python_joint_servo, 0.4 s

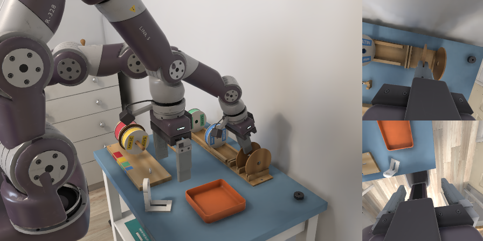R joints -10 0 22 124 0 34 10, 329 -143 243, 0 0 -100, 0 -100 0, 94. L joints -17 73 5 44 -9 40 24, 670 26 91, 32 1 -95, 1 -100 -1, 2. Torso joints 737. Base. Camera 30 -762 681, 42 80 -44, 87 -49 -5
right.servo_j([-0.174, -0.002, 0.388, 2.163, -0.002, 0.593, 0.175])
right.gripper.move(0.094)
left.servo_j([-0.298, 1.282, 0.095, 0.765, -0.163, 0.692, 0.418])
left.gripper.move(0.002)
torso.move(0.737)
base.move(0.000, 0.000, 0.000)

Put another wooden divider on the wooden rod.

right.servo_j([-0.174, -0.004, 0.388, 2.164, -0.002, 0.592, 0.175])
left.servo_j([-0.302, 1.186, 0.131, 0.850, -0.170, 0.667, 0.430])
left.gripper.move(0.000)
